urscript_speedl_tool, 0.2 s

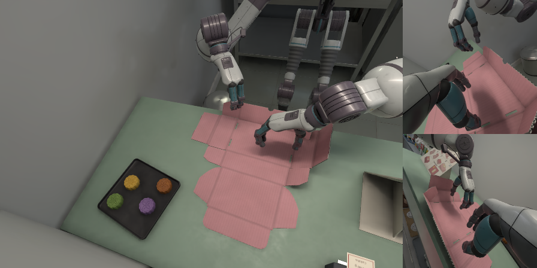R 31 651 585, 2 98 -18, 22 -18 -96, 40, tips 21 28 153, 30 88 155, 6 88 155. L 167 698 416, -5 99 -11, 95 1 -31, 84, tips 21 -6 153, 30 -111 154, 6 -111 155. Base. Camera 1654, -11 82 56, 99 14 0

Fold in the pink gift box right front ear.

speedl(in_tool([0.016, -0.146, -0.004, -0.26, -0.23, 0.98]), a=5) # right
rq_move(170) # right
set_thumb([0.000, -0.005, -0.001]) # right
set_index([0.000, 0.000, 0.000]) # right
set_middle([0.000, 0.000, 0.000]) # right
speedl(in_tool([0.057, -0.018, 0.171, -0.16, -0.15, 0.03]), a=5) # left
rq_move(63) # left
set_thumb([0.000, 0.000, 0.000]) # left
set_index([0.000, 0.000, 0.000]) # left
set_middle([0.000, 0.000, 0.000]) # left
set_base([0.000, 0.000, 0.00])
